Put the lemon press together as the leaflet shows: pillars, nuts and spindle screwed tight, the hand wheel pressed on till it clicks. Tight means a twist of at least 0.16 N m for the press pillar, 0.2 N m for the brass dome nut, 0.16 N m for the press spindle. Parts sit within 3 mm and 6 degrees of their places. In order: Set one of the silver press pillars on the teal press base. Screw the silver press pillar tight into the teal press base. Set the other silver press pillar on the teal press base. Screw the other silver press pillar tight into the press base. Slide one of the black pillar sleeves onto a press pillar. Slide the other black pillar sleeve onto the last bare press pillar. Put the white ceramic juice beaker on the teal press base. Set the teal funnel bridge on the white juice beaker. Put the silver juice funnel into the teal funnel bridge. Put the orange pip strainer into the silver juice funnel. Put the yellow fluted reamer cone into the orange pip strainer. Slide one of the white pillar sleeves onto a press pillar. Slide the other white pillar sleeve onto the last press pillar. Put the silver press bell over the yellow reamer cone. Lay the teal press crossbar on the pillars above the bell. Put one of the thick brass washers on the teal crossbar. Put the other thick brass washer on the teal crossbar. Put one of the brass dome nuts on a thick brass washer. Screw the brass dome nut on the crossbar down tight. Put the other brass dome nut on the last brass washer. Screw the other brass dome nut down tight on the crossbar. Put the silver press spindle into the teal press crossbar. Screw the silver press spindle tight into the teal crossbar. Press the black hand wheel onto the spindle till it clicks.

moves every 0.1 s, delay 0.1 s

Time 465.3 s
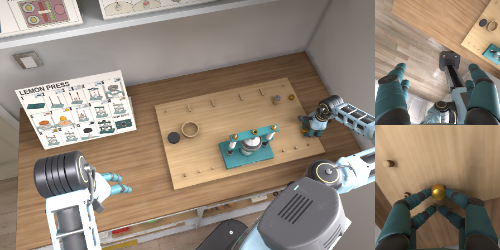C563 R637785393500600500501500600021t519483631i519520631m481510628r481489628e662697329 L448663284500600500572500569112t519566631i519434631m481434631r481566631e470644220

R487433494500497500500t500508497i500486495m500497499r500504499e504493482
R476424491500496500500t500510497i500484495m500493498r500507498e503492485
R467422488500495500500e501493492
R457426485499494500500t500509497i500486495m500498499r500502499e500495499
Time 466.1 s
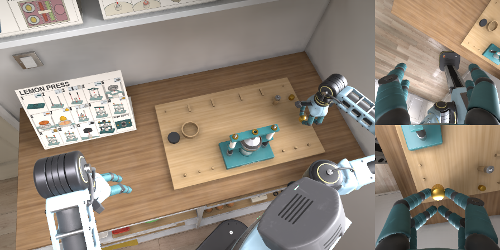C563 R617745387500600501492500600021t519482631i519520631m481509628r481491628e663694324 L448663284500600500572500569112t519566631i519434631m481434631r481566631e469644220

R428453476499493500500t500506498i500489496m500501500r500500501
R425459475500493500500t500508498i500487496m500496499r500504499
R422464474500493501500t500509497i500486495m500494498r500506498
R420469473500494501500r500504498
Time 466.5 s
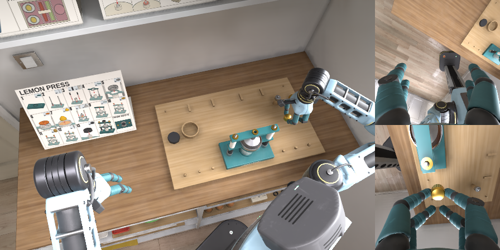C563 R595730380501600501485499599021t519482631i519519631m481510628r481490628e659693337 L448663284500600500572500569112t519566631i519434631m481434631r481566631e469644220

R419474472499494501500t500507498i500488496m500499500r500500499
R417480472499494501500t500506498i500491497m500503501r500497501
R417487471499494501500t500505499i500492498m500505502r500495502
R421499472499495501500t500504499i500493498m500505502r500495502e426506552 Le500501501
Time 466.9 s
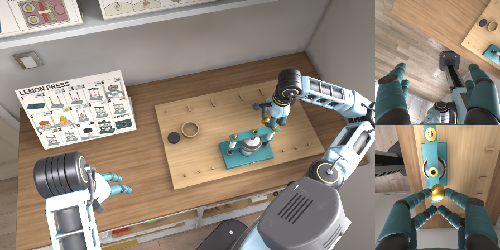C563 R571723372501600501479500598021t519483631i519520631m481509628r481491628e644694358 L448663284500600500572500569112t519566631i519434631m481434631r481566631e470644220

R429511475i500493498m500504501
R449521481500498501500
R469526487
R486522493t500506498i500491497m500499499r500501499
